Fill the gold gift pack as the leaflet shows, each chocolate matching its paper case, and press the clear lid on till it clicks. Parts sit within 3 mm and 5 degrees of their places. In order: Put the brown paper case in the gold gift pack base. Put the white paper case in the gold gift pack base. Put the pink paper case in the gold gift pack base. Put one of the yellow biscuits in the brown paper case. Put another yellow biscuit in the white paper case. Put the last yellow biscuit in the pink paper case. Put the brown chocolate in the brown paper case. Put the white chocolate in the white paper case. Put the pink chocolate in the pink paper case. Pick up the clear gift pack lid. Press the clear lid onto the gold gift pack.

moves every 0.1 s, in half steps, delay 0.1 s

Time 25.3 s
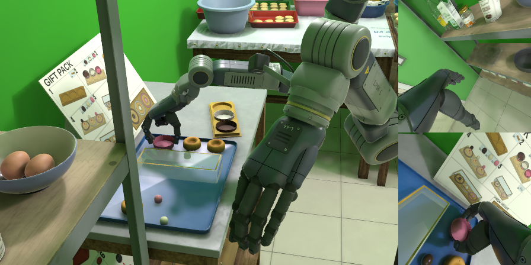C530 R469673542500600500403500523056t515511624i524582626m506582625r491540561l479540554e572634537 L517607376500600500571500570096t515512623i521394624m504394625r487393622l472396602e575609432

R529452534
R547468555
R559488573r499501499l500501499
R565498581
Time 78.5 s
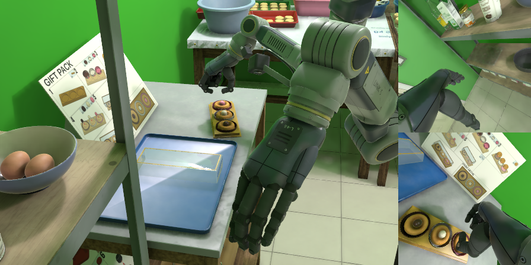C530 R509663589500600500400500503013t518527607i518567607m507543574r490540566l478540559e585636538 L517607376500600500571500570096t515512623i521394624m504394625r487393622l472396602e575609432

R477498430500464500500
R477498430500464500500l501499501
R477498430498464501500
R479498432498464501500
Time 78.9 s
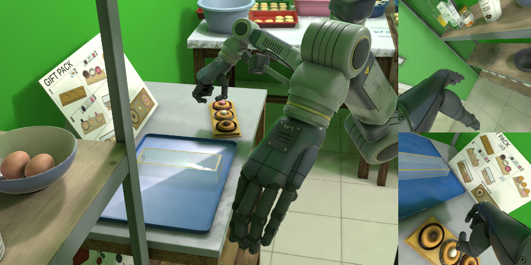C530 R504663574500600501403500476013t518527607i518567607m507543574r490540566l479539560e584636537 L517607376500600500571500570096t515512623i521394624m504394625r487393622l472396602e575609432

R477498430500464500500
R477498430500466500500
R477498430500466500500
R478500432500464500500
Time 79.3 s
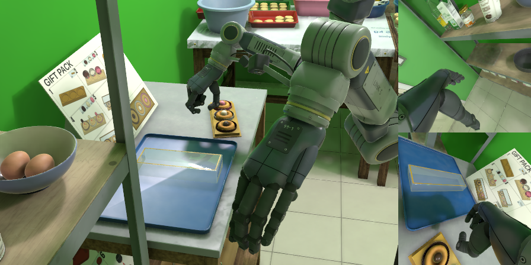C530 R498663558500600500413500451013t518527607i518567607m507543574r490540566l479539560e582636538 L517607376500600500571500570096t515512623i521394624m504394625r487393622l472396602e575609432

R477498430498464501500
R477498430498466501500
R479498432500466500500
R479498432500466500500
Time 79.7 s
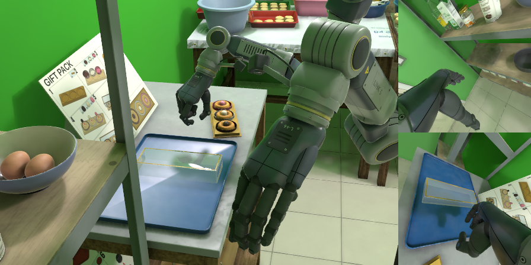C530 R492663543500600500429500430013t518527607i518567607m507543574r490540566l479539560e578635540 L517607376500600500571500570096t515512623i521394624m504394625r487393622l472396602e575609432

R477498430498464501500
R477498430498464501500
R477498430500466500500
R477498430500466500500
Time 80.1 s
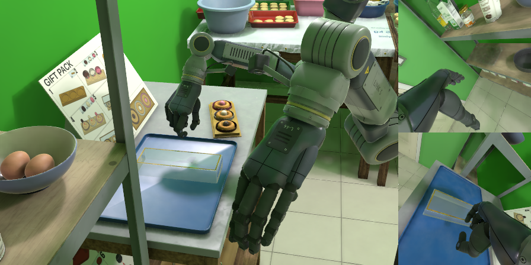C530 R487663528500600500451500413013t518527607i518567607m507543574r490540566l479539560e571633543 L517607376500600500571500570096t515512623i521394624m504394625r487393622l472396602e575609432

R478498435498466501500
R481498442498470501500
R488504459498480501500
R495508476500490500500
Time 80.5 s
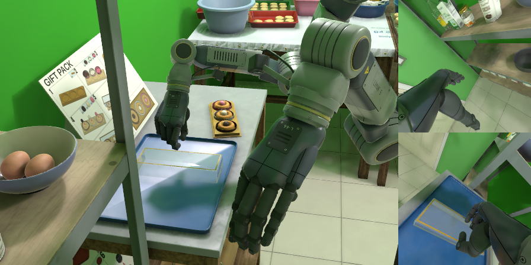C530 R482663515500600500473500404013t518527607i518567607m507543574r490540566l479539560e560629545 L517607376500600500571500570096t515512623i521394624m504394625r487393622l472396602e575609432

R500506490500496500500
hold
hold
Ri500500501
Rt500497504i499504506m499500504
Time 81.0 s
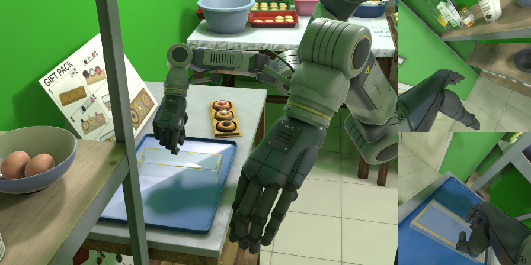C530 R481665513501600500475500403013t518527607i518567607m507543574r490540566l479539560e558628544 L518607376500600500571500570096t515512623i521394624m504394625r487393622l472396602e575609432

Rt500487513i500516515m499505522
Rt499473517i502529516m498528543
Rt499467512i505531510m499552544
Rt500474504i505522502m498551528
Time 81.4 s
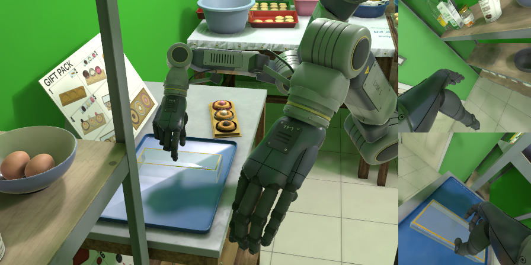C530 R481665513501600500475500403049t517509622i518590624m504555608r490540566l479539560e558628544 L517607376500600500571500570096t515512623i521394624m504394625r487393622l472396602e575609432

Rt498486499i505510499m503538509
Rt498494499m502519501
hold
hold
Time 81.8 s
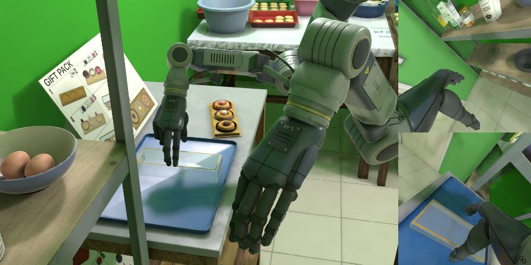C530 R481665513501600500475500403096t515488623i524605624m506604625r490540566l479539560e558628544 L517607376500600500571500570096t515512623i521394624m504394625r487393622l472396602e575609432

hold
R503516500t500501501i500497501m500498500
R503534500t500504501i500495501m500495500e502502503
R502538499
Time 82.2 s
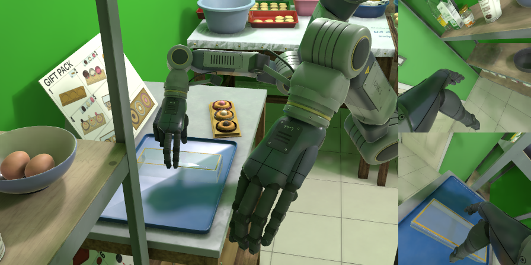C530 R481668513501600500475500403096t515488623i524604625m506605625r490540566l479539560e559628544 L517607376500600500571500570096t515512623i521394624m504394625r487393622l472396602e575609432

R500530500m500499500
R502516499t500507502i500495501m500497500r500500499l500500499
R503504500t500507500i500493500m500493500r500501500l500501500
R504500499t500511500i500489500m500488500r500501500l500501500
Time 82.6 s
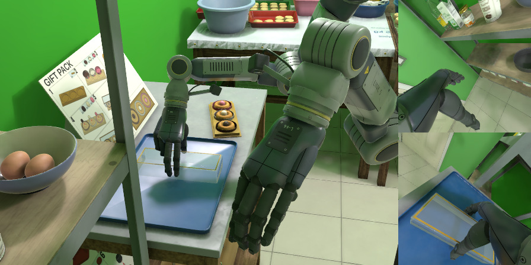C530 R481673513501600500475500403090t515495625i524598626m506601625r490540566l479539559e559628544 L517607376500600500571500570096t515512623i521394624m504394625r487393622l472396602e575609432

Rm500489500r500500501l500500501
R502498499t500501500i500502500m500495500
Rt500502500i499500500m501500500l500499500
Rt500507501i500498500m500499500r500500498l500500498
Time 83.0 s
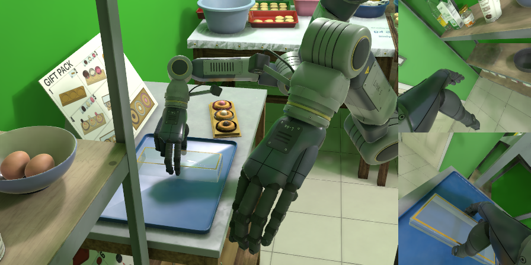C530 R481673513501600500475500403078t515499624i524593626m506591625r490540567l479539560e560629544 L517607376500600500571500570096t515512623i521394624m504394625r487393622l472396602e575609432

Rt500512501i500493500m500496500r500500497l501500497
Rt501512501m500494500
Ri500494501m500493500r500500497l501501497
Rt501511500r500500497
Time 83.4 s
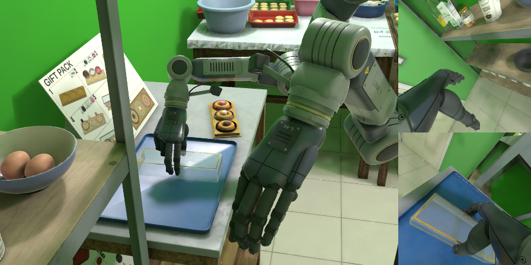C530 R481673513501600500475500403074t515502625i524591625m506591625r490540564l479539557e559629544 L517607376500600500571500570096t515512623i521394624m504394625r487393622l472396602e575609432

Ri499494500l501500498
Rr500500497l500500498
R503492500
R503486500i500495500r500500497l500500498
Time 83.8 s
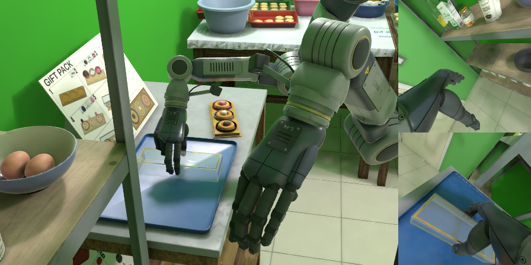C530 R481673513501600500475500403071t515504625i523590625m506590626r490540560l479540555e559629544 L517607376500600500571500570096t515512623i521394624m504394625r487393622l472396602e575609432

R503474500
R504462502t500511500i500493500m500493499r500501498l500501498
R509454513501502502500
R517456527500508500500
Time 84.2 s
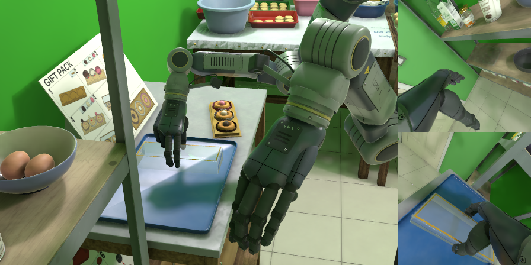C530 R481667514500600500475500403070t515504625i524589625m506589625r490540558l479540552e559628545 L517607376500600500571500570096t515512623i521394624m504394625r487393622l472396602e575609432

R522472538500520500500t500512500r500501499l500501499
R526488547500532500500
R531496557500536500500
R532498563500536500500t500511500r499501499
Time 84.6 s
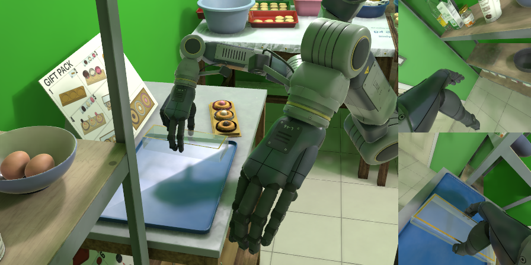C530 R486662523500600500458500409069t515504625i524588625m507589625r490541557l478542551e565631545 L517607376500600500571500570096t515512623i521394624m504394625r487393622l472396602e575609432

R535498566500536500500
R535498566502536499500
R535498566502536499500t500509500i500495500m500495500r500501499
R533498567500536500500
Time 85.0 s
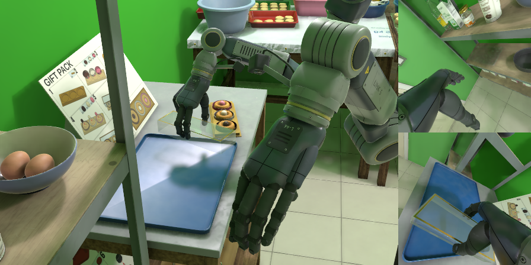C530 R493662538500600500435500424069t515505625i524588625m507589625r490542556l478542551e576635541 L517607376500600500571500570096t515512623i521394624m504394625r487393622l472396602e575609432

R533498567500536500500
R535498566502536499500t500509500i500496500m499496499
R535500566502536499500t500508500
R535500566500536500500i500497500
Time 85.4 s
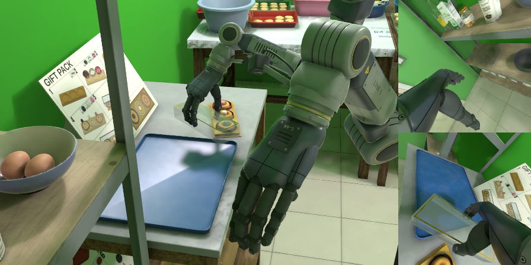C530 R500662553500600500416500445069t515504625i524588625m506588625r490543556l478542551e583637536 L517607376500600500571500570096t515512623i521394624m504394625r487393622l472396602e575609432

R533498567500536500500t500507500m500497500
R533498567500536500500r500500501
R535498566500536500500t500506500
R535498566502536499500m500497500l501500501
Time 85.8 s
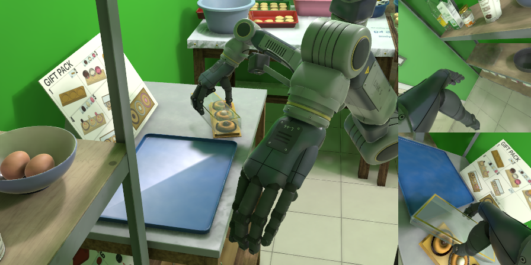C530 R507662568500600499405500470070t515504624i524588625m506589625r490543556l478542551e586637533 L517607376500600500571500570096t515512623i521394624m504394625r487393622l472396602e575609432

R532498563502534499500i500497500r500500501
R529500555500530500500
R522506538500520500500t501506501l500499501
R513512522502512499500r500500501
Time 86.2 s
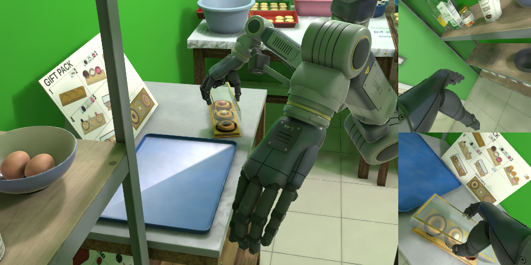C530 R514662581500600499400500494071t515503624i524588625m506589625r490543557l479542552e587637532 L517607376500600500571500570096t515512623i521394624m504394625r487393622l472396602e575609432

hold
Rt500511500i499496501m500496500
R502498499t500513500i499495501m500495500r500500499l500501499
Rr500500498
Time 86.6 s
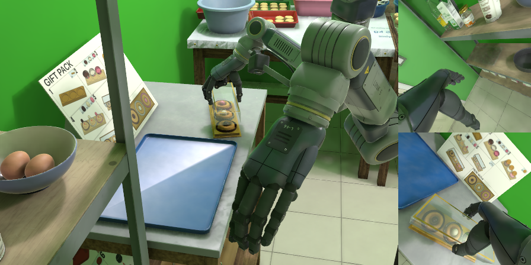C530 R515664582501600500400501497071t515503625i524589625m506589625r490542558l478541553e587637531 L517607376500600500571500570096t515512623i521394624m504394625r487393622l472396602e575609432

R502500499i500493500m500494499
R500512500l500500499
R498524501501502502500
R500530500
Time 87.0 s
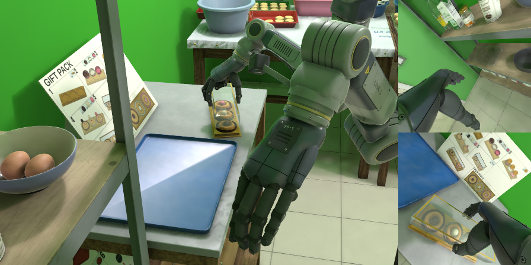C530 R514666583500600500400500498069t515504625i524588626m506589625r490542557l478542551e587637531 L517607376500600500571500570096t515512623i521394624m504394625r487393622l472396602e575609432

R503530500
R503528500
R503522498
R503512498
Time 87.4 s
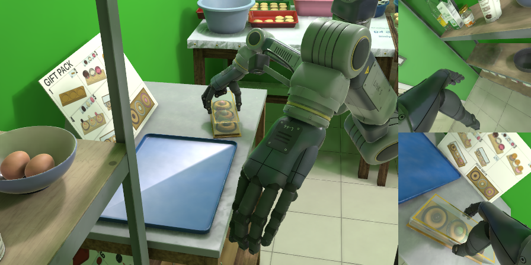C530 R514673583500600500400500498072t515502624i524589625m506589625r490542556l478541551e588638529 L517607376500600500571500570096t515512623i521394624m504394625r487393622l472396602e575609432

hold
R503500500
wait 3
R502502499t502524499i499489500m499490499
R502504499t502534498i499484500m499485499
R502508499t502535497
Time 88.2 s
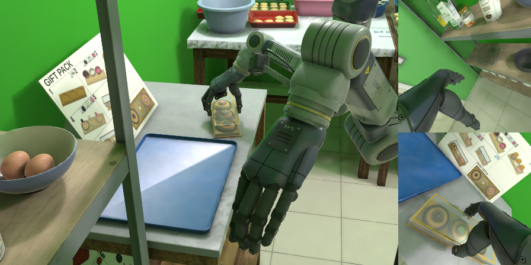C530 R514674583500600501400500498075t515501624i524590625m506590625r490542556l478541551e588638529 L518607376500600500571500570096t515512623i521394624m504394625r487393622l472396602e575609432

R502514499m500484499
R503518500r500501499
R503522500
R502526499
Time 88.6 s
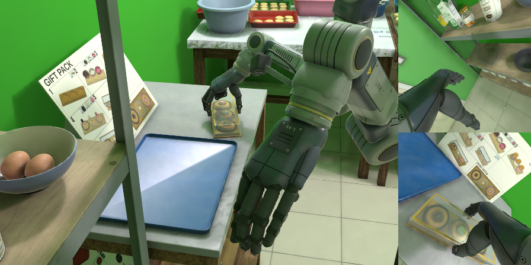C530 R514674583499600501400499498074t515501624i524590625m507590625r490543556l478541551e588638529 L518607376500600500571500570096t515512623i521394624m504394625r487393622l472396602e575609432

R502526499
hold
hold
R502518499
R502510499
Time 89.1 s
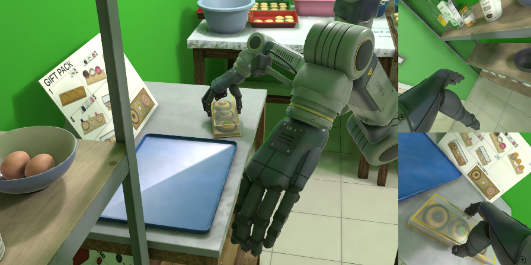C530 R514674583499600501400499498074t515501624i524590625m507590625r490543556l478541551e588638529 L518607375500600500571500570096t515512623i521394624m504394625r487393622l472396602e575609432

R503504500
R503498500
R502492499
R502488499
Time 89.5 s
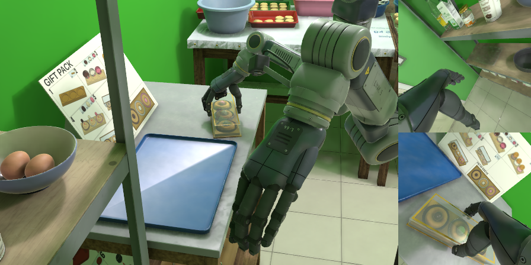C530 R514674583500600501400500498074t515501624i524590625m507590625r490543556l478541551e588638529 L517607376500600500571500570096t515512623i521394624m504394625r487393622l472396602e575609432

hold
hold
hold
hold
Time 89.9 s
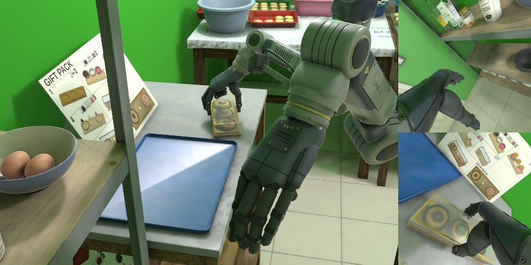C530 R514673583500600500400500498074t515501624i524590625m507591625r490543556l478541551e588638529 L517606376500600500571500570096t515512623i521394624m504394625r487393622l472396602e575609432

hold
R503500500
R504502499t501530498i499485500m499485498
R503502498t501525499i499487500m499487498
Rt500517500i499491500m500491499
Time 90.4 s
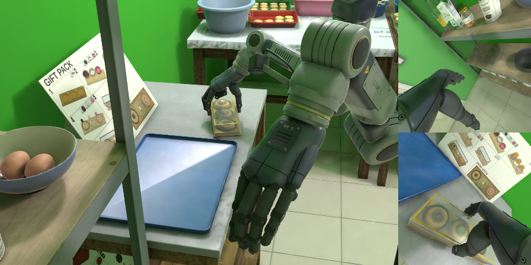C530 R514673583500600500400500498074t515501624i524590625m506591625r490543556l478541551e588638529 L517607376500600500571500570096t515512623i521394624m504394625r487393622l472396602e575609432

R502498499t500506500i500497500m500497500
Rt500499500i500501500m500501500
Rt500499500i500502500m500502500
Rt500497500i500503500m500503500
Rt500497500i500504500m500504500
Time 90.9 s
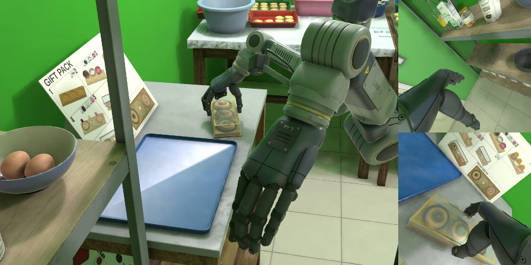C530 R514674583500600500400500498078t515498624i524592625m506592625r490543556l478541551e588638529 L517607376500600500571500570096t515512623i521394624m504394625r487393622l472396602e575609432

R503492500t500492500i500507500m500509500r500498504l501499504
R503470500t500494500i500507500l500499503
R504444499t500497500i500505500m500505500r500498507l501498506
R510422507r500500504l500499503e492496530
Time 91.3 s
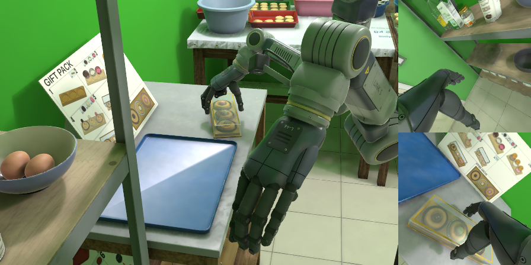C530 R514671583500600501400500498093t515491624i524599625m506600625r490541559l478541554e588638529 L517607376500600500571500570096t515512623i521394624m504394625r487393622l472396602e575609432

R522410521r500500504l500500503
R542424541t500501500l500500502
R555446557r500500502l501499502e477492541
R564470565r500500502l501499502e476492535
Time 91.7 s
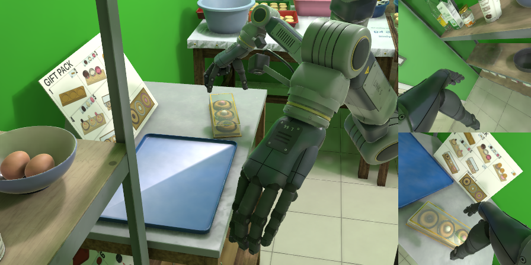C530 R519654588500600501400500498094t515492624i524601625m506601625r490541564l478540557e586637536 L517607376500600500571500570096t515512623i521394624m504394625r487393622l472396602e575609432

R561488562e479492529
R549496548r500499501
R534498534
R520498518
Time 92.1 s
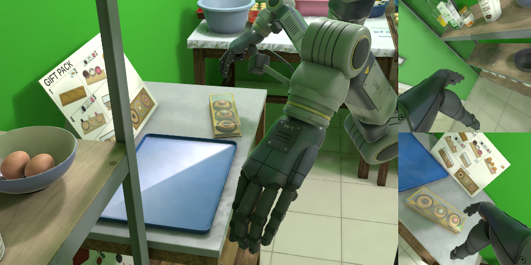C530 R531650600500600500400500498094t515493624i524601625m506601625r490541565l479539559e582635543 L517607376500600500571500570096t515512623i521394624m504394625r487393622l472396602e575609432

hold
hold
hold
hold
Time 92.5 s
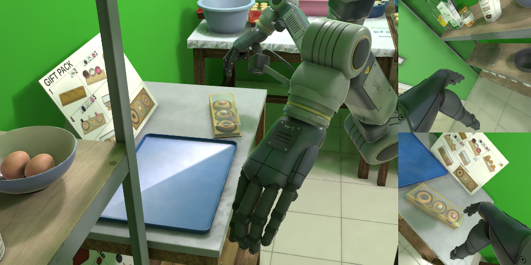C530 R533650603500600500400500498094t515493624i524601625m506601625r490540566l479539559e582635544 L517607376500600500571500570096t515512623i521394624m504394625r487393622l472396602e575609432

hold
hold
hold
hold
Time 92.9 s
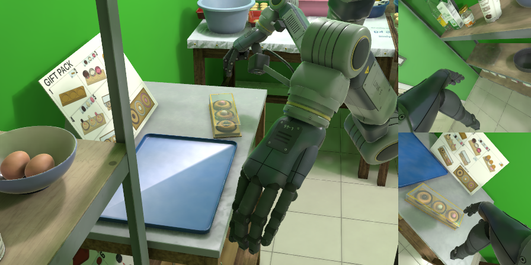C530 R533650603500600500400500498094t515493624i524601625m506601625r490540566l479539559e582635544 L517607376500600500571500570096t515512623i521394624m504394625r487393622l472396602e575609432

hold
hold
hold
hold
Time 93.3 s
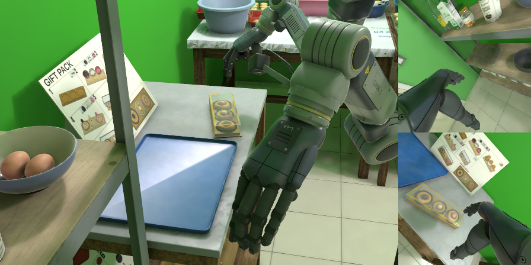C530 R533650603500600500400500498094t515493624i524601625m506601625r490540566l479539559e582635544 L517607376500600500571500570096t515512623i521394624m504394625r487393622l472396602e575609432

done
